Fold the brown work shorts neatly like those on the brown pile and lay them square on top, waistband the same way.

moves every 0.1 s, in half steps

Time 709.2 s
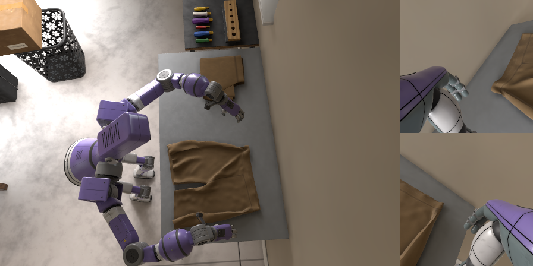C571 R525858252500600500600500507068t515505625i521588626m504589625r488589622e432828226 L540858396507600496410508544068t515495625i521411626m504411625r487411622e453838440

R500500500
hold
R499502502502500501500
R498504509506502502500
R497508518512502504500
R494512528519504505500
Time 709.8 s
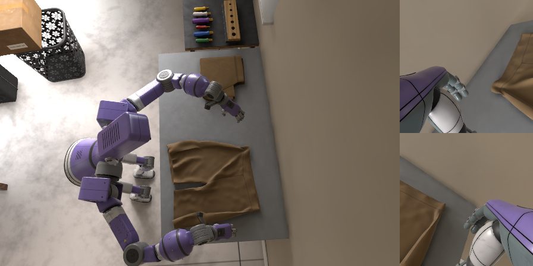C571 R524858254498600504600502506068t515505625i521588626m504589625r488589622e433828227 L540858396507600496410508544068t515495625i521411626m504411625r487411622e453838440

R489516537527506508500
R486516547531508512500
R483514555539508515500e498510499
R480514563544510519500e498510499
R477512566550514523500e498516499
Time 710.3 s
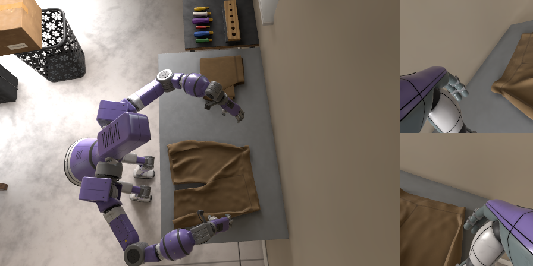C571 R520862269488593535599512501068t515505625i521588626m504589625r488589622e432831226 L540858396507600496410508544068t515495625i521411626m504411625r487411622e453838440

R473508575556516528500e497516498
R471498574558518532500e497520498
R469490577564520539500e498524499
R468482574567520547500e496526499
R469474570568520552500e496526499
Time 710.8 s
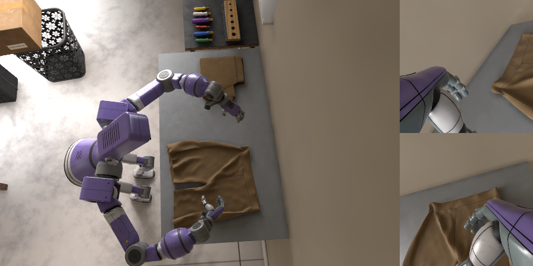C571 R511860291473552581589545500068t515505625i521588626m504589625r488589622e432837226 L540858396507600496410508544068t515495625i521411626m504411625r487411622e453838440

R471466564572522561500e496528499
R474458553574522567500e494528498
R481452541574520575500
R488450529573516579500
R497448518575514586500
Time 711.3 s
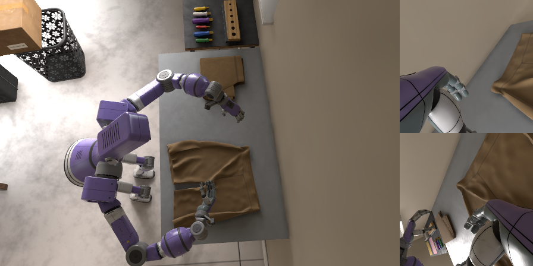C571 R506845305484473595547582532068t515505625i521588626m504589625r488589622e430844226 L540858396507600496410508544068t515495625i521411626m504411625r487411622e453838440

R505452504576510591500
R510456490577506597500
R521462479577504600500
R543466470575508606500e484516495
R563470468568518608500
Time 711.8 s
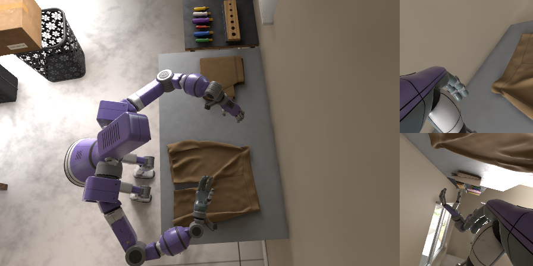C571 R513831300542428555483553583068t515505625i521588626m504589625r488589622e427852225 L540858396507600496410508544068t515495625i521411626m504411625r487411622e453838440

R566480470556524604500
R556498473548524598500
R545514474548522595500
R531528476551522595500
R514540478550522592500
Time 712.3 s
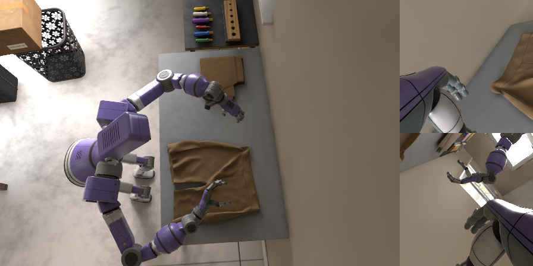C571 R530834291597481514483487598068t515505625i521588626m504589625r488589622e423848222 L540858396507600496410507544068t515495625i521411626m504411625r487411622e453838440

R499548482548522588500
R486550489545522583500e489486491
R475554490540524579500e489482491
R465554490537528576500e489484491
R453554492533528571500e489488494
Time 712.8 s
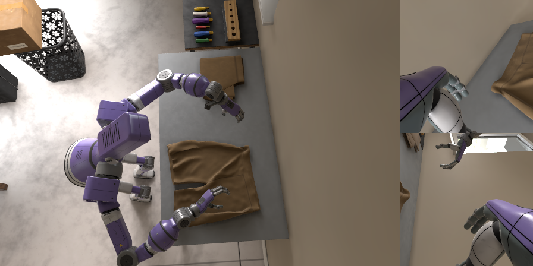C571 R525851287584554499531452582068t515505625i521588626m504589625r488589622e420845220 L540858396507600496410508544068t515495625i521411626m504411625r487411622e453838440

R445554493530530566500e488488493
R439552494527530564500e489488494
R438546495522530557500e490488493
R436538494518530552500
R438536492515528549500
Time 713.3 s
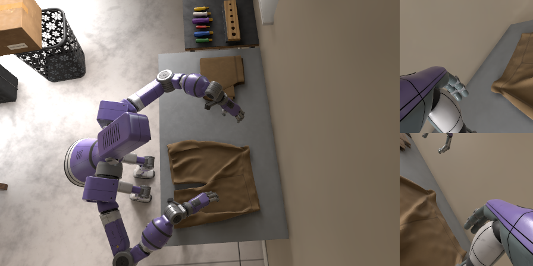C571 R507866285542591499575466556068t515505625i521588626m504589625r488589622e417842219 L540859396506600496410507544068t515495625i521411626m504411625r487411622e453838440

R440530492510526543500
R443526492508526539500
R450520492506524532500
R458516493503520525500
R462514494501516521500
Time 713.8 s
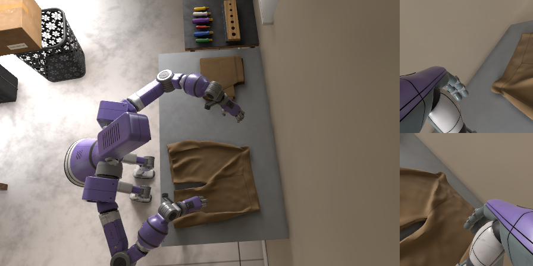C571 R491873283510599500593490535068t515505625i521588626m504589625r488589622e415841218 L540858396507600496410508544068t515495625i521411626m504411625r487411622e453838440

R469510494501512518500
R478506496500508513500
R487504497500506507500
hold
hold
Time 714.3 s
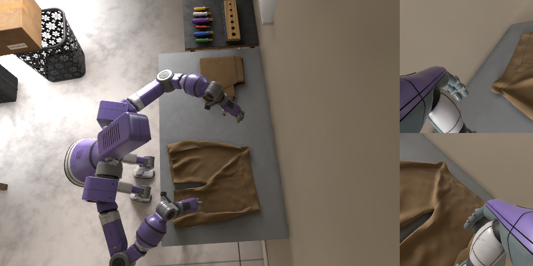C571 R485874282500600500596500528068t515505625i521588626m504589625r488589622e415840218 L540858396507600496410508544068t515495625i521411626m504411625r487411622e453838440

R500502500t500499500i500501500m500501501r500502500
R496510502t500493500i500507500m500507501r500507500
R491522505t500488500i500513500m500512500r500512500
R487540507499498502500t500485498i499512499m500515499r500515500
R484554508499496502500i500509498
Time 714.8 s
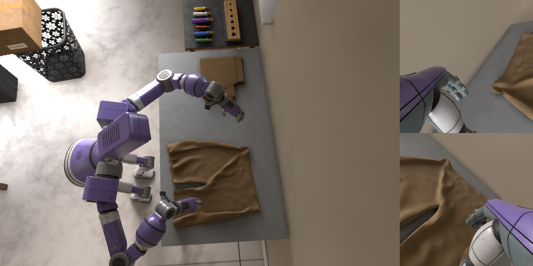C571 R483881283500600499596500529096t515491624i521602625m504603625r487604622e414842217 L540858396507600496410508544068t515495625i521411626m504411625r487411622e453838440

R485558506502496501500
R488558506502496501500
R490560503i500501500
R493560500
R497546498
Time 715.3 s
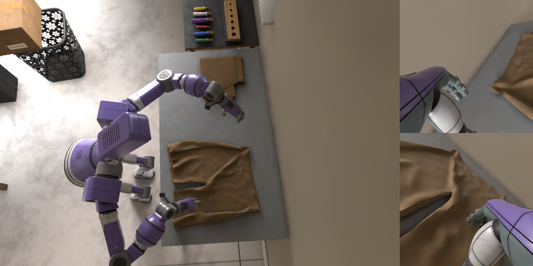C571 R481895284499600500595501531096t515488623i521606624m504606625r487606622e411846217 L540858396507600496410508544068t515495625i521411626m504411625r487411622e453838440

R498532496
R500516497
hold
hold
hold
R500500493
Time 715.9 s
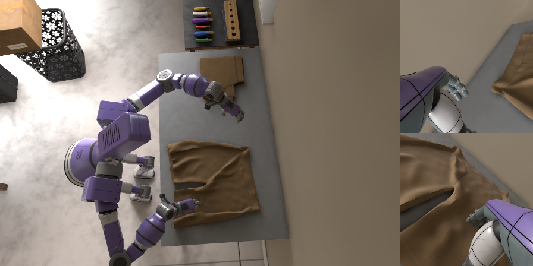C571 R480900284499600500595501531096t515488623i521606624m504606625r487606622e410847217 L540858396507600496410508544068t515495625i521411626m504411625r487411622e453838440

R502500484
R503500477
R502500471
R502500464498500499500
R505500461
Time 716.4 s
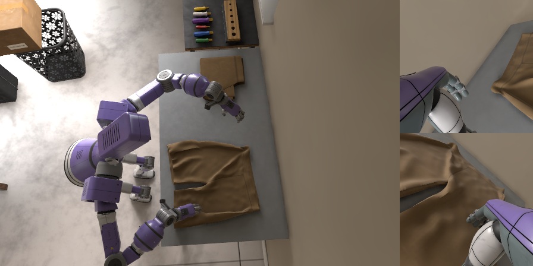C571 R481900276500600500595500531096t515488623i521606624m504606625r487606622e406845215 L540858396507600496410508544068t515495625i521411626m504411625r487411622e453838440

R503502460
R503502460
R502500461
R503500460
R503500460
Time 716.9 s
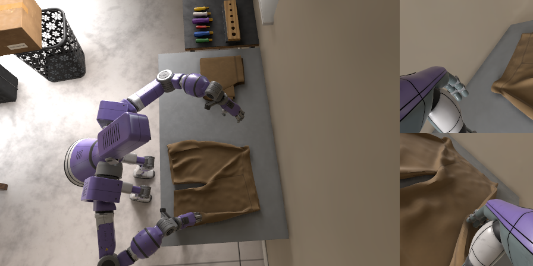C571 R482900265500600500595500531096t515488623i521606624m504606625r487606622e400841214 L540858396507600496410508544068t515495625i521411626m504411625r487411622e453838440

R503500460
R502500461
R503500460
R502500461
R502498461
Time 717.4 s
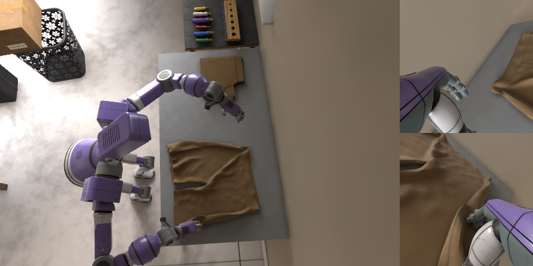C571 R483900254500600500595501531096t515488623i521606624m504606625r487606622e395838213 L540858396507600496410508544068t515495625i521411626m504411625r487411622e453838440

R503498460
R503498460
R502498461
R502496461
R503492460
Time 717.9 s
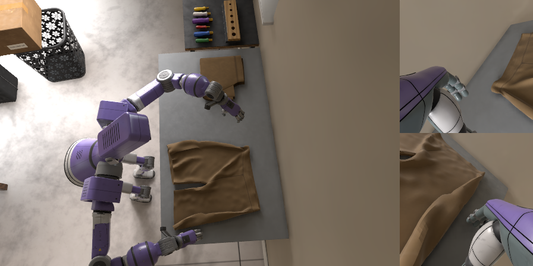C571 R483899245500600500595500531096t515488623i521606624m504606625r487606622e392836213 L540858396507600496410508544068t515495625i521411626m504411625r487411622e453838440

R504488462
R504480468
R508472470
R509468479
R507466490
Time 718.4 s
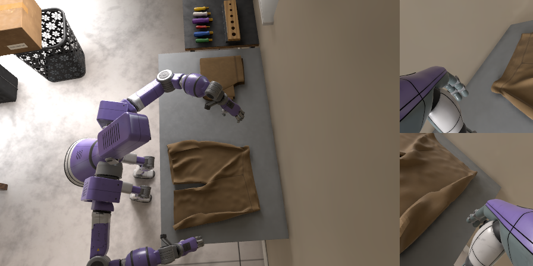C571 R485892236500600500595500531096t515488623i521606624m504606625r487606622e391835213 L540858396507600496410508544068t515495625i521411626m504411625r487411622e453838440

R508464496
R508464499
R510462500
R510462500
R508464499
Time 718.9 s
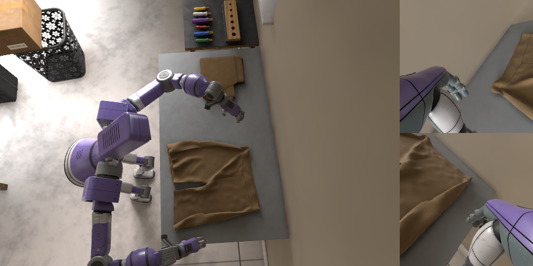C571 R488882236500600499595500531096t515488623i521606624m504606625r487606622e392835213 L540858396507600496410507544068t515495625i521411626m504411625r487411622e453838440

R507466498
R506472499
R504478501
R502488501
R500496500
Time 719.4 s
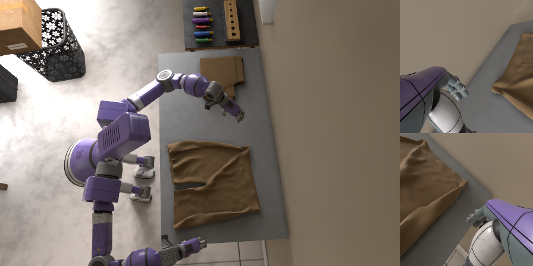C571 R489876236500600500595500531096t515488623i521606624m504606625r487606622e394835213 L540858396507600496410508544068t515495625i521411626m504411625r487411622e453838440

hold
hold
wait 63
R504500508501492498500t500509501i500496501m500495500r500497500
R509500517501486498500t500515501i500491501m500489500r500491500
R513502525500480500500t500516501i500488501m500487501r500489500e524504501
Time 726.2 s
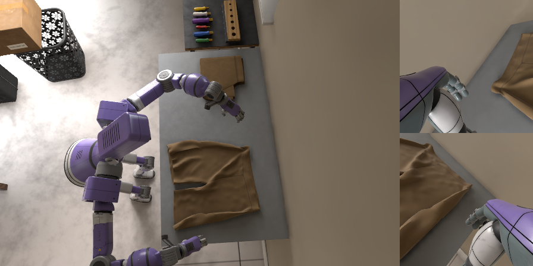C571 R490876238500600500593500538083t515499624i521598626m504598625r488600622e395836213 L540858396507600496410508544068t515495625i521411626m504411625r487411622e453838440

R517502531500476500500t500514500i500488500m500487500r500489500e530506503
R519502535500472500500t500514500i500489500m500488500r500489500e535506504
R521506539500468500500t500512500i500489500m500488500r500489500e542514507
R524504538500468500500t500506500i500488500m500489500r500489500
R521508539500468500500t500504500i500498500m500499500
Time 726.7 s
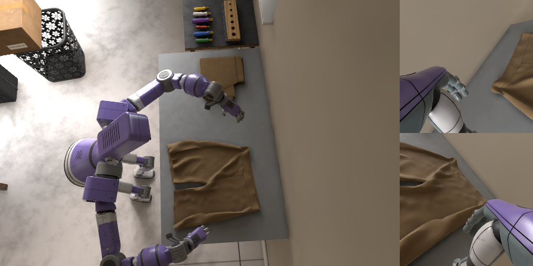C571 R495878248500600500579500562048t515516624i521579626m504579625r488582622e405838215 L540858396507600496410507544068t515495625i521411626m504411625r487411622e453838440

R521506539500466500500t501519497i500492499m500497499r500494500
R520508536500468500500t500499500i500499500m500499500
R522508534500468500500t501513497i500488498m500492499r500497500
R520510536500466500500t499491501i500500501m500498500
R520510536500466500500i500501500
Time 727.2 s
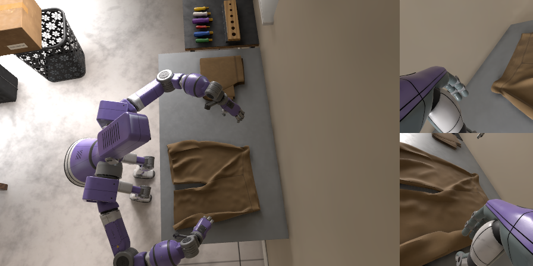C571 R501880258500600500556500583036t515524623i521574625m504575625r488577622e418843219 L540858396507600496410507544068t515495625i521411626m504411625r487411622e453838440

R520512533500468500500
R520512533500468500500
R522514534500468500500i500501500
R524516534500468500500
R524522534500466500500e547506534
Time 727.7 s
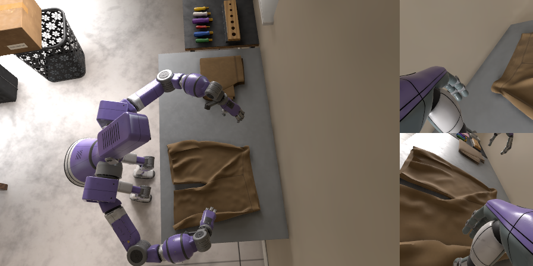C571 R507884267500600500528500596044t514517624i521576625m504577625r488577622e431846227 L540858396507600496410507544068t515495625i521411626m504411625r487411622e453838440

R521528531500466500500
R518534526498468499500
R511542519498476499500
R505548509500486500500
R502550504500494500500
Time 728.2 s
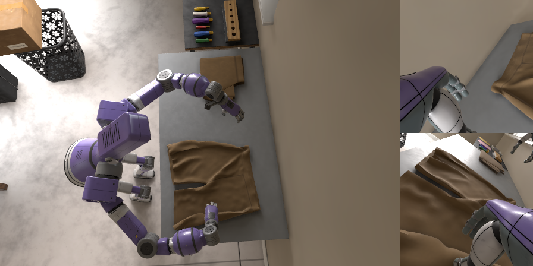C571 R510895272500600500506500600044t514517624i521576625m504577625r488577622e440850234 L540858396507600496410507544068t515495625i521411626m504411625r487411622e453838440

R500546500
R500530500
hold
hold
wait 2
Rt501505500i500496500m500496500r500494500
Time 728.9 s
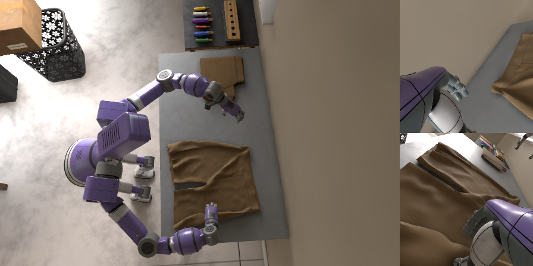C571 R510900272501600500507500600044t514517624i521576625m504576625r488576622e440853235 L540858396507600496410508544068t515495625i521411626m504411625r487411622e453838440

R500502500
Ri500496500m500496500r500494500
Rt500504500i500496500m500496500r500494500
Ri500496500m500496500r500494500
Rt500503500i500496500m500496500r500494500
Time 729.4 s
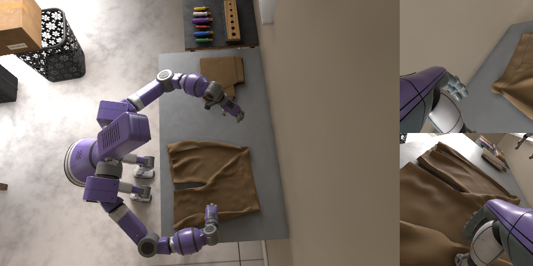C571 R510900272501600500507500600030t515524624i521569625m504569625r488566622e440853235 L540858396507600496410508544068t515495625i521411626m504411625r487411622e453838440

Rt500504500i500496500m500496500r500494500
Rt500504500i500496500m500496500r500494500
Rt500504500i500496500m500496500r500494499
Rt500504500i500496500m500496500r500494499
Rt500504500i500496500m500496500r500494500
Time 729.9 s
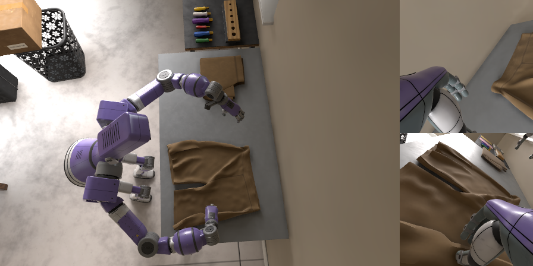C571 R510900272501600500507500600018t515530624i521563625m504563625r488556621e440853235 L540858396507600496410508544068t515495625i521411626m504411625r487411622e453838440

Rt500504500i500496500m500496500
Rt500504500i500496500m500496500r500495500
Rt500504500i500496500m500496500r500494500
Rt500504500i500495500m500496500r500494500
Rt500505500i500495500m500496500
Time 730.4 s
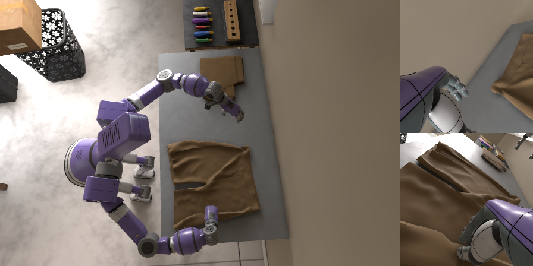C571 R510900272501600500507500600006t516536624i521556625m504557625r487548622e440853235 L540858396507600496410508544068t515495625i521411626m504411625r487411622e453838440

Rt500505500i500495500m500496500
Rt499505500i500495500m500496500
Rt499505500i500495499m500496500
Rt500505500i500494499m500495500
Rt500506500m500495500
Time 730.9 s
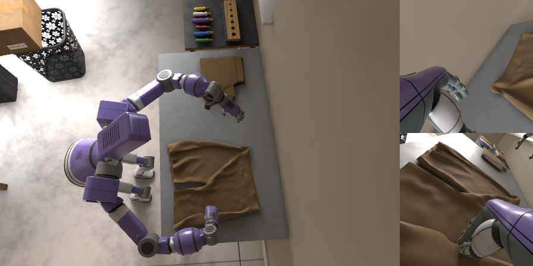C571 R510900272501600500507500600000t515541625i522551626m504550625r488547622e440853235 L540858396507600496410508544068t515495625i521411626m504411625r487411622e453838440

Rt500506499m500496500
Rt502517493i498490496m501496498
Rt504534484i497481491m501491495
Rt507545471i496472485m501487492
hold
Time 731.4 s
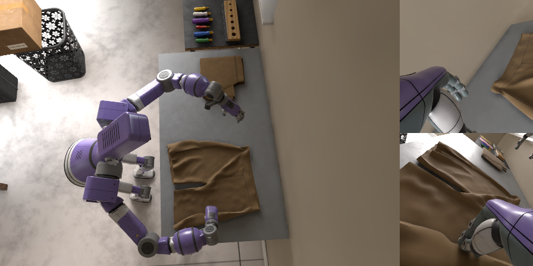C571 R510900272501600500507500600000t513547624i522550626m504548625r488547622e440853235 L540858396507600496410508544068t515495625i521411626m504411625r487411622e453838440

Rt508540474
R500502500
hold
R500502500
R500502500
hold
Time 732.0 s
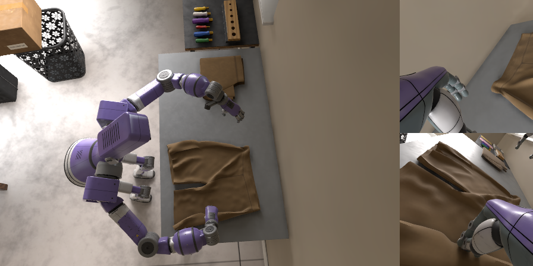C571 R510900272501600500507500600000t514549623i522549625m505549625r488547622e440853235 L540858396507600496410508544068t515495625i521411626m504411625r487411622e453838440

R500502500
hold
hold
hold
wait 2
R498486499t507534478i496478488m500490493r500503500
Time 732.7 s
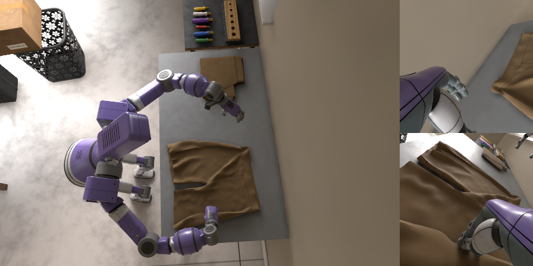C571 R510900272501600500507500600000t514549623i522549625m505549625r488547622e440853235 L540858396507600496410508544068t515495625i521411626m504411625r487411622e453838440

R498472496t503508495i499500499m499508500r499513502
R496460495t501470503i501525502m499528502r499530502
R490456493502502501500t502461503i502538500m499540501r499537500
R486456489502504501500t501460501i499532499m500529499r501526498e486476482
R477462487499504502500t500478499i498517498m500514498r501513498
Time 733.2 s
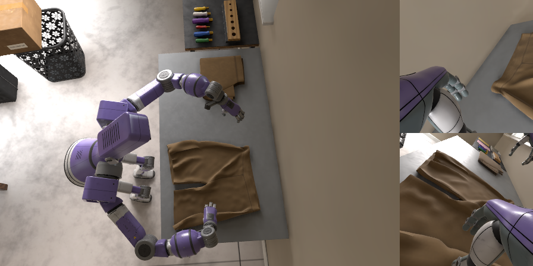C571 R508890270500600500508500600061t516511625i522586626m504587626r487586622e438849233 L540858396507600496410508544068t515495625i521411626m504411625r487411622e453838440

R465468483499504502500t499490499r501505499
R452472481500504500500
R443476479500504500500
R439480478502504501500
R437486477502504501500
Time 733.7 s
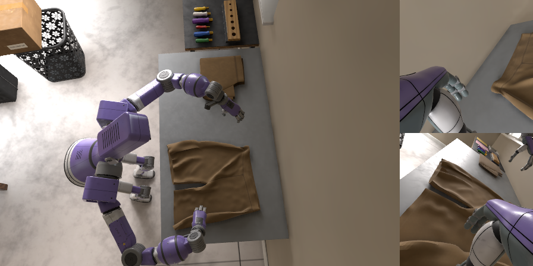C571 R493883265500600500512500599069t515504625i521589626m504589625r488589622e426846223 L540858396507600496410508544068t515495625i521411626m504411625r487411622e453838440

R439494478500504500500
R436502478500504500500
R433508479502506501500
R437510480500506503500
R446516481500504503500
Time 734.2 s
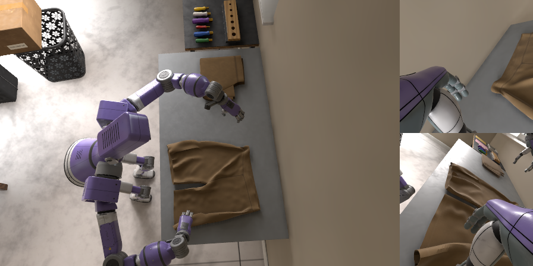C571 R476884259500600500517500599069t515504625i521589626m504589625r488589622e407842215 L540858396507600496410508544068t515495625i521411626m504411625r487411622e453838440

R466524489502502501500
R484534495500502500500
R492544497 L502500501
R497550498
R498546499
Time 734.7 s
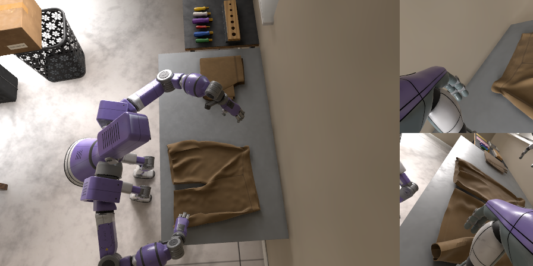C571 R473895258500600500518500598069t515504625i521589626m504589625r488589622e401841214 L540858396507600496410508544068t515495625i521411626m504411625r487411622e453838440

R499538502
R500522500
hold
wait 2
R500500500t500504500i500495500m500495500r500496500
R500504500
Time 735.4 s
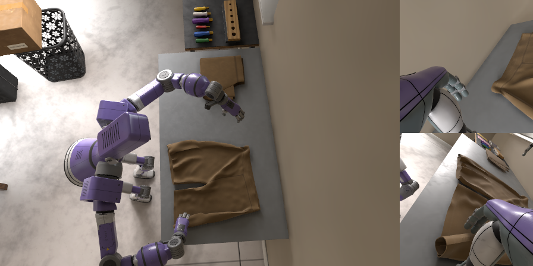C571 R473899258500600500518500598068t515505625i521588626m504588625r488589622e402842214 L540858396507600496410508544068t515495625i521411626m504411625r487411622e453838440

Rt500504500i500495500m500495500r500496500
R500504500t500504500i500495500m500495500r500495500
R500504500i500495500m500495500r500495500
R500506500t500504500i500495500m500495500r500495500
Rt500504500i500495500m500495500r500495500
